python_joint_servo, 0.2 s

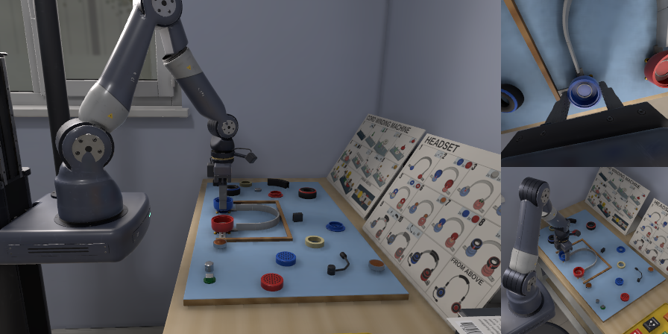R joints -28 36 109 1 35 28, 374 169 46, -1 0 -100, 0 -100 0, 57. Torso joints 494. Base. Camera 396 -834 409, 6 97 -25, 100 -6 1
arm.servo_j([-0.488, 0.622, 1.908, 0.010, 0.614, 0.482])
arm.gripper.move(0.057)
torso.move(0.494)
base.move(0.000, 0.000, 0.000)

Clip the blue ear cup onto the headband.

arm.servo_j([-0.489, 0.640, 1.909, 0.010, 0.594, 0.481])
arm.gripper.move(0.045)
base.move(0.000, 0.000, 0.001)
